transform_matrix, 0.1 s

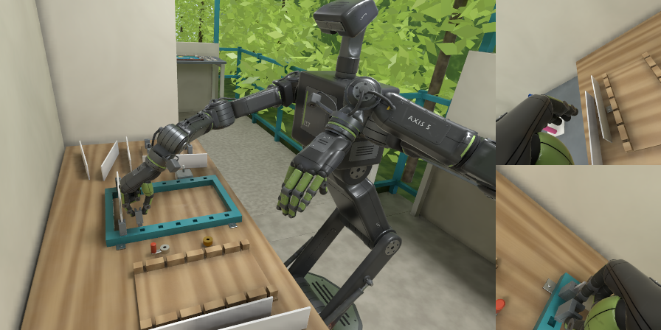R 650 21 927, -1 -1 -100, 100 -1 -1, 5, tips 15 32 125, 15 61 126, 7 45 64, -10 43 57, -22 41 52. L 349 339 1106, -1 0 -100, -97 -25 1, 96, tips 15 12 123, 21 -106 124, 4 -106 125, -13 -107 122, -28 -104 102. Base. Camera 687 793 1434, -38 -82 -43, -92 39 7
right matrix: 0.009 1.000 -0.006 0.650 1.000 -0.009 -0.007 0.021 -0.007 -0.005 -1.000 0.927; gripper: 0.005; thumb: 0.015 0.032 0.125; index: 0.015 0.061 0.126; middle: 0.007 0.045 0.064; ring: -0.010 0.043 0.057; little: -0.022 0.041 0.052
left matrix: 0.250 -0.968 -0.009 0.349 -0.968 -0.250 0.004 0.339 -0.006 0.008 -1.000 1.106; gripper: 0.096; thumb: 0.015 0.012 0.123; index: 0.021 -0.106 0.124; middle: 0.004 -0.106 0.125; ring: -0.013 -0.107 0.122; little: -0.028 -0.104 0.102
base: 0.000 0.000 0.000

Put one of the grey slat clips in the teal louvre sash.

right matrix: 0.009 1.000 0.018 0.646 1.000 -0.009 0.005 0.021 0.005 0.018 -1.000 0.918; gripper: 0.000; thumb: 0.016 0.040 0.122; index: 0.016 0.054 0.123; middle: 0.007 0.044 0.065; ring: -0.010 0.042 0.057; little: -0.021 0.041 0.052
left matrix: 0.250 -0.968 -0.008 0.349 -0.968 -0.250 0.005 0.339 -0.007 0.007 -1.000 1.106
